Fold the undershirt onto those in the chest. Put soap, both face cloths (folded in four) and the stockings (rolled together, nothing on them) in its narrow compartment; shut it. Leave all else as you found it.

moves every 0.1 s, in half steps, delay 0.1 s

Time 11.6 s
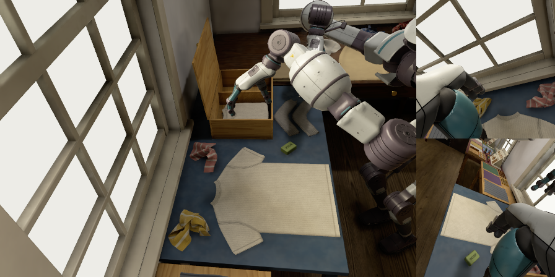C542 R591711564500600497454498411119t521486652i530630654m506630655e623711687 L518693500500600500597500526119t522514652i530370654m506370654e612682424

R507502494502498500500e498492500
R507502494502498502500e498492500
R507504494e497490497
R505502495500498500500
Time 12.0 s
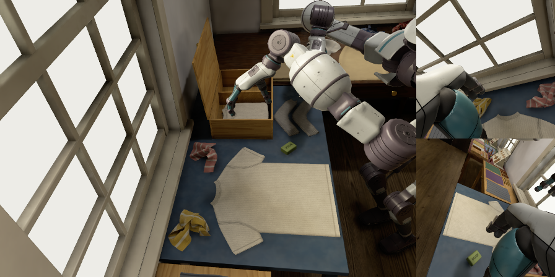C542 R593712563500600499455499411119t521486652i530630654m506630655e622710687 L518693500500600500597500526119t522514652i530370654m506370654e612683424

R505502497500498500500
R505502497
Re498494498
R503500497502498500500
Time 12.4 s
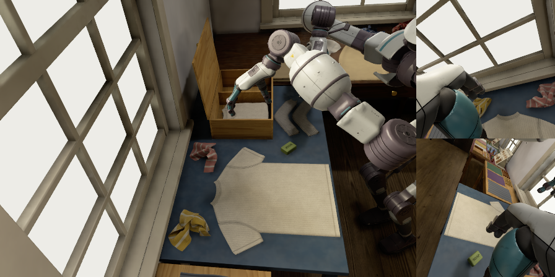C542 R594712562500600499456499410119t521486652i530630654m506630655e622709686 L518693500500600500597500526119t522514652i530370654m506370654e612683424

Re500492502
hold
R500500500
hold
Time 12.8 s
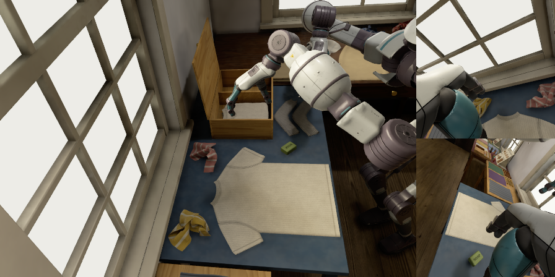C542 R594712561500600500457500410119t521486652i530630654m506630655e622707686 L518693500500600500597500526119t522514652i530370654m506370654e612683424

hold
R501506485t500501501i500499501m500498500 L498508490t500499500i500501500m500502500
R499510467500498500500t500505501i500495501m500495500 L496518480500502500500t500495501i500505501m500505500
R498516443500494500500t500508501i500492501m500492500 L493532467500504500500t500492501i500508501m500509500
R496520427500492500500t500511501i500491500m500490500 L490540457500506500500t500490501i500510501m500510500e513524468
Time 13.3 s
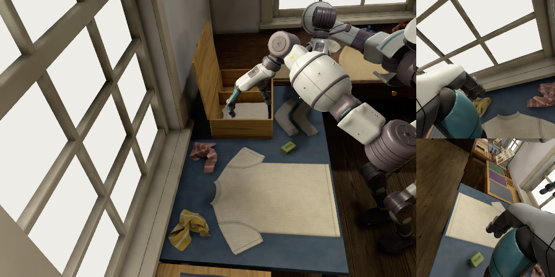C542 R595713559500600500457500410119t521487652i530627654m506628654e619708684 L518694499500600500597500526119t522512652i530372654m506372654e612684423

R495526415500492500500t500512501i500495499m500489500 L489550449500506500500t500489500i500510500m500511500e520530459
R496528409500492500500i500497498m500489500 L488552445500508500500t500489500i500510500m500511500e521534458
R497530404500492500500i500496499m500489500 L490554445500508500500t499489500i500510500m500511500e520538461
R497530404498492500500t500501498i500493499m500489500 L489554443500508500500t499489500i500511500m500511500e522540460
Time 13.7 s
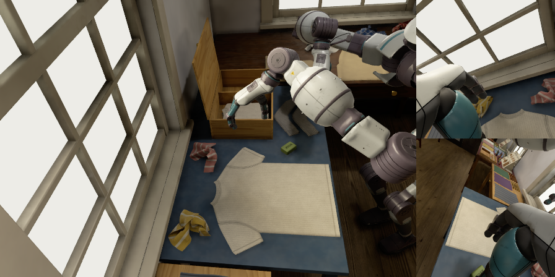C542 R593718543500600500463501407093t521502655i530616655m506615654e602711671 L515703489500600500598500521093t522499653i530386655m506385654e616690415

R495532405498492500500t500504499i500490500m500488500 L488554445502506500500t500489500i500511500m500511500e521536465
R496534407498492502500t500508500i500489500m500488500 L487556443502506500500t500489500i500511500m500512500e523536464
R496534407498492502500t500510500i500489500m500488500 L488550445500508502500t500490500i500510500m500512500
R496536407500494500500t500511500i500489500m500489500 L489556443500508500500t500490500i500511500m500511500
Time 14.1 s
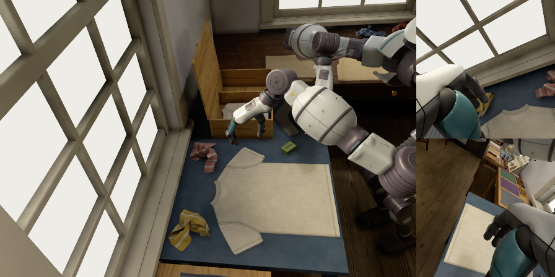C542 R592724524500600500468500405077t522506653i530606655m506601655e587714653 L513714478500600500599500516067t521486653i530399655m506399654e620697408

R496536407500494500500t500510500i500489500m500495500 L489552443500508500500t500492500i500505500m500505500
R496538407498494500500t500510500i500489500m500495500e459518415 L488554445500506500500t500498500i500505500m500504500
R496540409498492500500t500510500i500495500m500496500 L488554445500506502500t500498500
R495538411498494502500t500505500i500499500m500499500 L488554445500508500500t501500500i500503500m500501500
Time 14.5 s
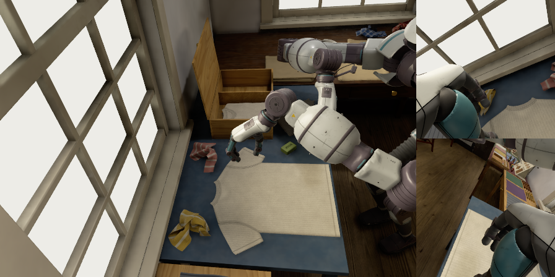C542 R591731505501600501472501404053t521518654i530592655m506592655e577719635 L510725467500600500599500511048t521476653i530408655m506408654e624704402

R495538411498494502500t500505499i500495499m500497499 L489552443500508500500t501494499i500505499m500503499e527526474
R496540409498494500500t500500499i500498500m500499500 L489554443500508500500t500498500i500500499m499500500e525526476
R496542409498494500500t500503500m500499500 L490552445500506502500i500499500e522526479
R494544409498494500500t500505500i500498500m500499500 L488554445500506500500m500499500e522528481
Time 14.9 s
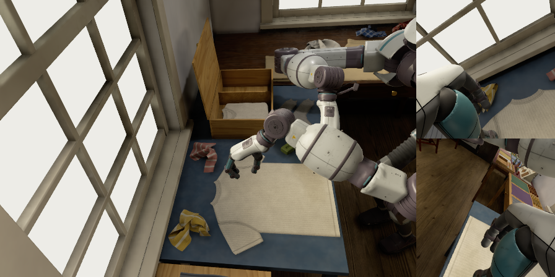C542 R590739486501600501477501403042t522525653i530587654m506588654e571723617 L508735456500600500600500505041t522473653i530413654m506411654e629710397

R493542411t501513498i500493498m500496499 L488554445500508500500
R495542411498496500500t500501500i501500500m500501500 L487554443500508500500
R495546411498496502500i500503501m500501501 L490554445500508500500
R495548411498494502500e498520425 L490552445500506502500
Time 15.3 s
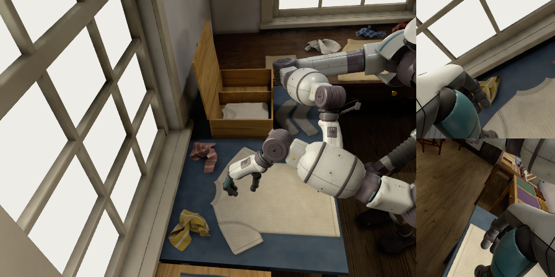C542 R589748468501600501480501402031t522533652i530584653m506586654e568728600 L505747445501600500600499500044t521474653i530410655m506410654e632716394

R493548413m500501500 L490554445500506502500
R494548415498496500500 L489554443500506500500
R495552415 L488554445500508500500
R494552415498496500500 L488554445500508500500
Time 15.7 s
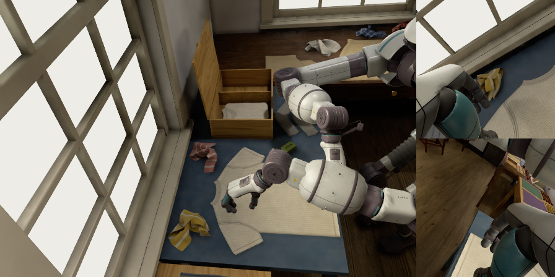C542 R588757450500600501483501401040t521528653i530588655m506588654e568732584 L503757434500600500600500496044t521474653i530410655m506410654e635721392

R494554417 L488554445500508500500e509518496
R492552420498496500500e512520434 L488552445500506502500
R494548428 L489544451498506502500
R495540440498498502500 L493540461
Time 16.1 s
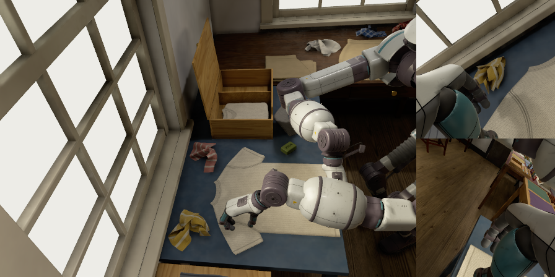C542 R586769431501600501486501401040t521528653i530588655m506589654e570738566 L500769421500600500599500490044t521474653i530410655m506410654e637726392

R496530456 L495528470500504500500
R495520470 L496520480
R497510486498500500500 L498510490
R497504497 L500504498
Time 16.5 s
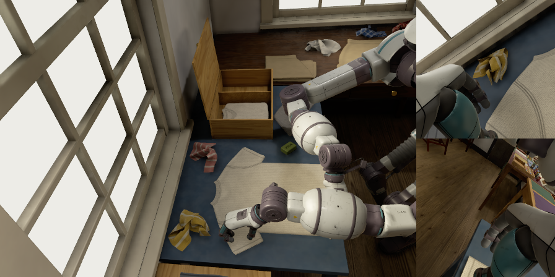C542 R585774423500600501487501401040t521528653i530588655m506589654e572740560 L499774416500600500599500487044t521474653i530410655m506410654e637728392

hold
R500500500 L500498500
hold
R500506500 L500506500
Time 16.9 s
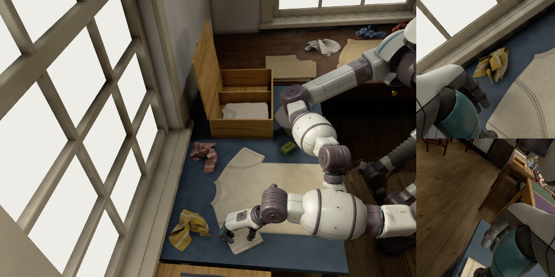C542 R585775423500600500487500401040t521528653i530588655m506589654e572740560 L499775416500600500599500487044t521474653i530410655m506410654e637728392

R498512500 L498512502
R496522501 L498522502
R494532499 L498532502
R494538499 L498536502
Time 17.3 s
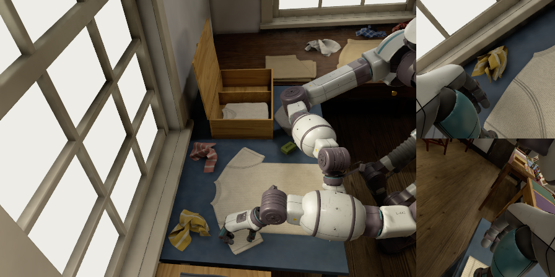C542 R584779423500600500487500401040t521528653i530588655m506589654e573743561 L499779416500600500599500487044t521474653i530410655m506410654e637730392

R494536499e503512503 L499536504
R494528499 L499530504
R496522499 L500524502
R498516500 L500514500
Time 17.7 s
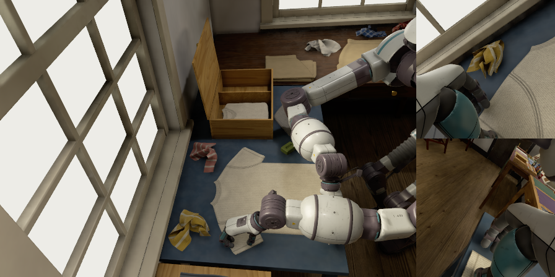C542 R583784422500600500487500401040t521528653i530588655m506589654e573744561 L498785417500600500599500487044t521474653i530410655m506410654e637733393

hold
hold
hold
R500504500 L500504500
R500508500 L500508500
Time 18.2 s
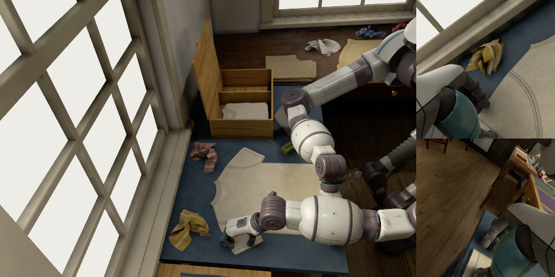C542 R583786423500600500487500401040t521528653i530588655m506589654e573746561 L498786417500600500599500487044t521474653i530410655m506410654e637734393

hold
hold
hold
R500504502t500501500i500497499m500499500 Lt500498500i500502500m500501501
R501504504t500505500i500494499m500495500 Lt500494500i500506500m500504501
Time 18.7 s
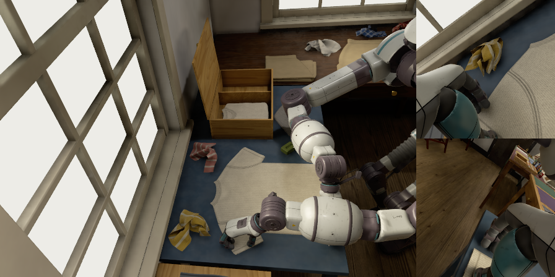C542 R583786423500600500487500401040t521528653i530588655m506589654e573746561 L498787417500600500599500487044t521474653i530410655m506410654e637734393

R499504506t500508500i500494500m500492500 L500502500t500491500i500509500m500508500
R499504506t500505500m500495500 Lt500495500i500506500m500506500
R499506506i500496500m500495500 Lt500496500i500506500m500506500
R499506506t500503500i500496500m500496500 L498502498t500496500m500504500
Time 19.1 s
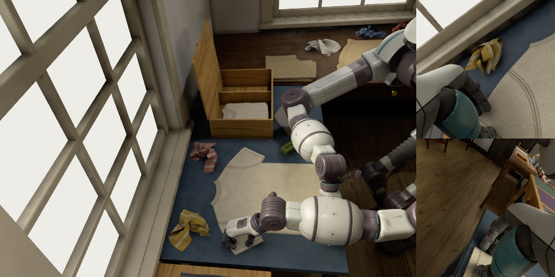C542 R583786424500600500487500401027t521534653i530582655m506582654e573746562 L499787417500600500599500487029t522467653i530418655m506417655e637734393

R499506506t500503500 Lt500499500i500502500m500501500
R499506506 L500504500t500492498i500506498m500503499
Rt500502500i500497500m500499500 L500502500t500499500i501500500m500501500
Rt501510498i500492498m500496499 Lt500496499i500502499m500502499
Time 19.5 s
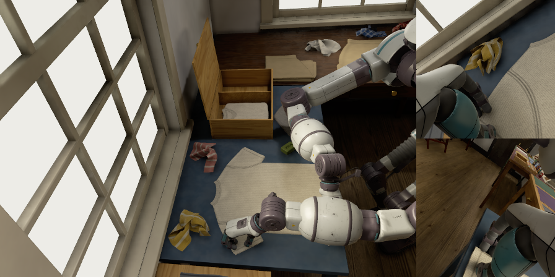C542 R583786425500600500487500401020t522538653i529578655m506578654e573746563 L499787417500600500599500487019t522461652i530424654m506421654e637734393

Rt501516495i500488496m500494498 Lt500502501i500497501m500500501
R500504500t501513496i500491497
Rt500504499i500497499
Rt500496502i500502501m500500501 Lm500500499
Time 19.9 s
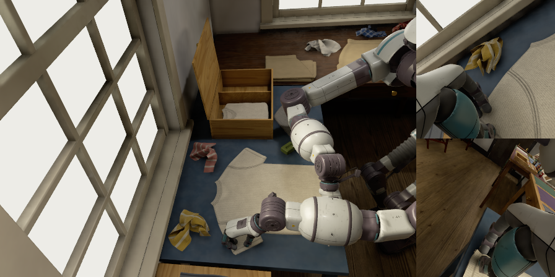C542 R583787425500600500487500401001t522549650i530569652m506573652e573747564 L498787417500600500599500487022t522463653i530421655m506421655e637734394

Rt499494502i500503501m500501501 Lm500500499
Rt500501500i500498500m500499500 Lt500496500i500504500m500505500
R500502502t501511497i500491498m500495499 L500502500t500494500i500505500
R501504504t502517494i500487496m500493498 Li500505500m500505500
R501502504t502516494i500489496m500494498 L500502500t500495500i500506500m500506500
R501502504t502516494i499488495m500495498 L500502500t500495500i500506500m500506500
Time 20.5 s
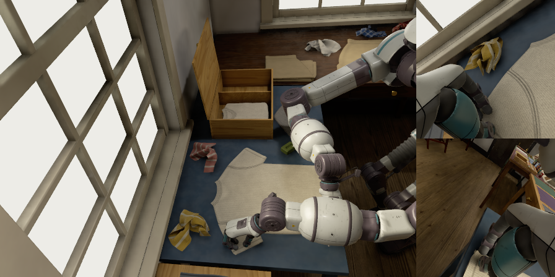C542 R583787425500600500487500401000t522550650i530568653m506569653e573747564 L498787417500600500599500487013t522459653i530425655m506425655e637734394

R501502504 Lt500495500i500506500m500505500
R501504504m500496499 Lt500495500i500506500m500506500
R499504504i500487495 L500502500t499495500i500506500m500506500
R499504504t502516494 Lt499495500i500506500m500506500
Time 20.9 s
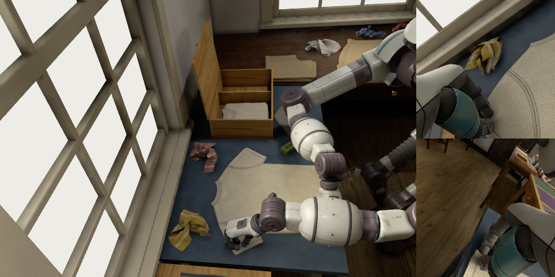C542 R584787426500600500487500401000t522551650i529568653m506567652e573747565 L498788417500600500599500487002t522453653i530432655m506432655e637735394

R499504506i500486495 Lt500495500i500506499m500506500
Rm501496499 Lt500494500
Rt502516494 Lt501492498i500506498m500503499
Rt502517494i500485495 Lt502482493i499513495m500506496
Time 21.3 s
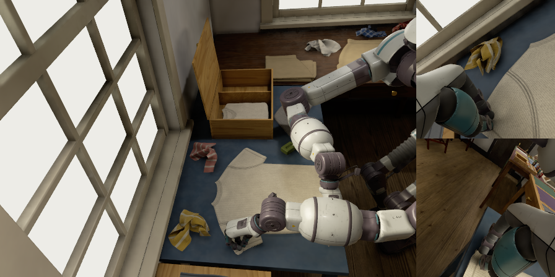C542 R584787427500600500487500401000t522551650i529568653m506566652e573747566 L498788417500600500599500487000t521450654i530436655m506438655e637735394

Rm500496498 Lt503472489i498520492m501509495
Rt502518493m500495498 Lt504471488i498521491
Rt502519493i499485494 Lt504473489
Li493514493
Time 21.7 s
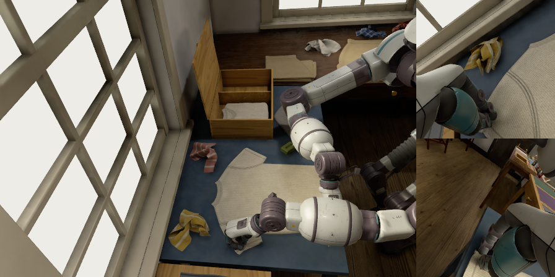C542 R584787427500600500487500401000t522550651i530568654m506566653e573747566 L498788417500600500599500487000t521444653i536441654m506441654e637735394

Ri499484494m500495498 Li495516493
Rm500494498
R498504500500500500500t503519492 L500496500498500500500t504477490
R498500502t503520492i500483493 L500486502i496518492e499486496
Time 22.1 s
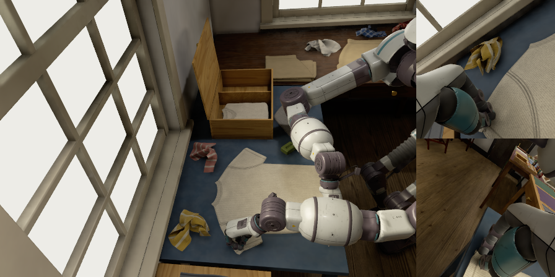C542 R584787427500600500487500401000t521550651i529567654m506565653e573747566 L499788417500600500599500487000t520444652i532438655m506441654e637735394

R498496502498500500500m501494497 L501476504498500500500
R499488504496500501500t503521492 L500466508496502501500
R501482504496500501500 L501460514494502501500i492514494
R501478506494500501500 L502452520492500500500
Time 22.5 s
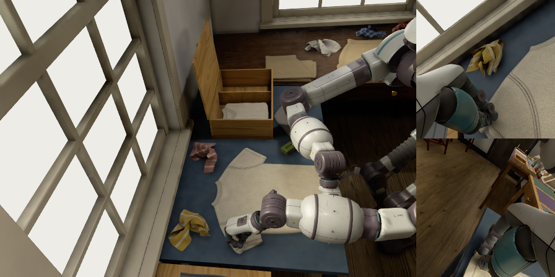C542 R584786427500600499487499401000t522550652i529567654m506565653e573747567 L499784417500600498599500487000t521442652i537442653m506441654e637732393

R502478508494500501500 L505452523492500500500
R500480510492500500500 L505452530490500500500i499519492m501509495
R501480512492500500500 L503458534490500500500
R501484514492500500500 L505462540488500501500e492474502
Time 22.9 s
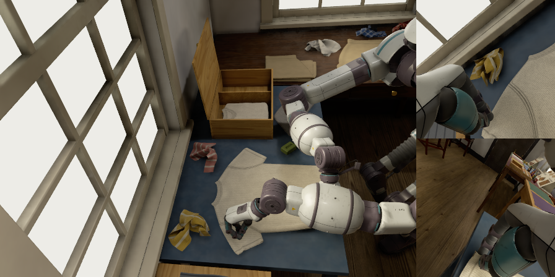C542 R584781428499600494487494401000t522550652i529567654m507565653e572747570 L499774421499600492599500487000t517443652i528438655m505439655e636728392

R502484516492500502500e496500528 L506466544488500501500t504506501i501498500m500497499e490474502
R503486516492500502500e496500528 L506468546488500501500e489476507
R502488516492500502500e498504529 L506474548488500501500i501498500e488482509
R502492518492500500500e501510531 L505478550488500503500i500498500m500497501
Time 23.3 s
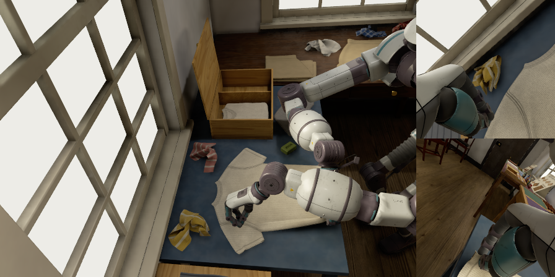C542 R584778431498599489487488401000t522550652i529567654m507565653e572747575 L501767430498599484599500487000t518444651i530438655m505438654e634723393

R502494520492500500500e503512530 L505482552490500502500t503501500i500500499m500498500
R501494522492500500500e503512534 L506482554490500500500t502503501i501498500m499497501
R503494522492500500500e503512534 L508484554490500500500t502505501i501497501
R503496524492500502500e503512534 L508490554490500500500t501505501i501496501m499496502
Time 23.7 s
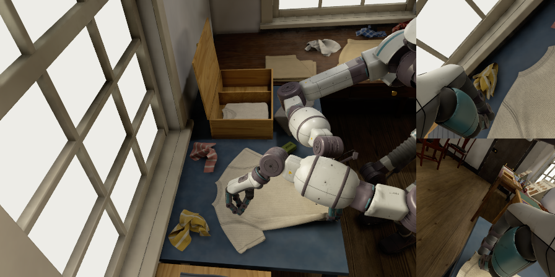C542 R585776435498598483487483402000t522550652i529567654m507565653e572749581 L502763439497597477599500487000t518444651i531439654m505438653e631720395

R502500520494500501500e503510530 L505494542492500500500i501496501
R503500514496500501500 L503496532t501503500
L502498516498500500500i502495501
hold
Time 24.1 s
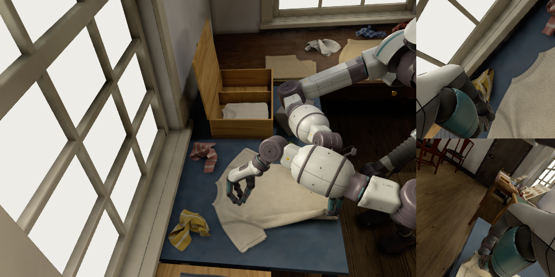C542 R585776439497598478487478403000t522550652i529567654m507565653e573751587 L503761448496596471599500487000t517447651i531440654m504434655e628719398

Lt502501500m500501500
R500500500
hold
Lm500501499
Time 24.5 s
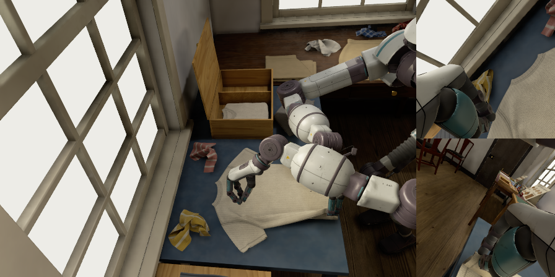C542 R585776439497598478488478403000t522550652i529567654m507565653e573751587 L503761449496596471599500487000t517448651i532441654m504434655e628719398

L501500496t502504501i501491502m499498500
L500502490502498500500t501517502i502479504m500484502
L500504480504496501500t500533502i503462504m500474501
L502506471508494500500t501533501i501467502m500471501
L502508461510494500500t502522500i500476498m502482499
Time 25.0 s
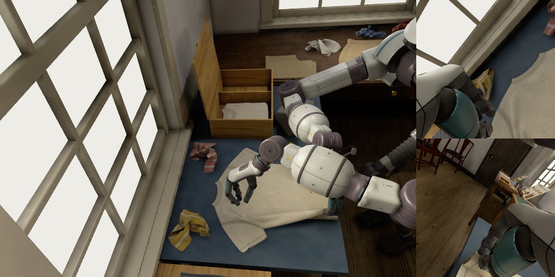C542 R585776439497598478488478403000t522550652i529567654m507565653e573751587 L503762446496596473599501489033t517469653i534416659m504416657e630720397

L501510457511492502500i497489497m502490498
L500514455511492502500t502502500i498495498
L503518456511492502500t501500500i498499499
L503518458511494502500t501499500e521510483
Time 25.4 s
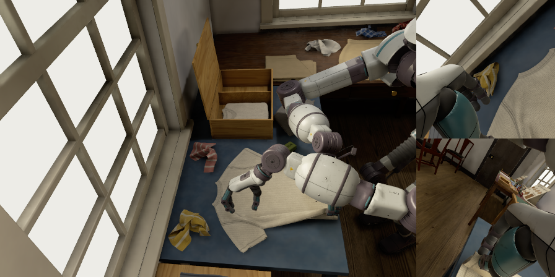C542 R585776439497598478488478403000t522550652i529567654m507565653e573751587 L503764439497598479600501494063t519484653i532400656m506402655e633722394

L503522458511494502500i499501499e523510483
L503526458513492501500e525512482
L502530461513492501500
L502530463513494501500t501499501i499500500
